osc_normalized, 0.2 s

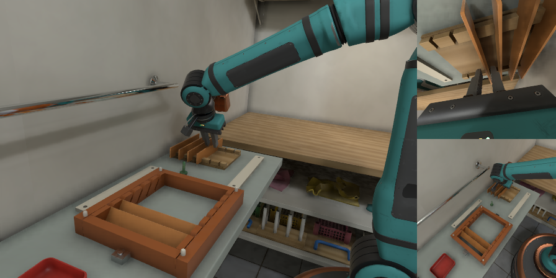R 606 -22 52, 10 -52 -85, 98 20 0, 20. Camera 96 704 345, 56 -77 -30, -80 -60 6

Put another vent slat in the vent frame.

[0.001, 0.000, -0.004, 0.000, 0.000, 0.000, 0.64]
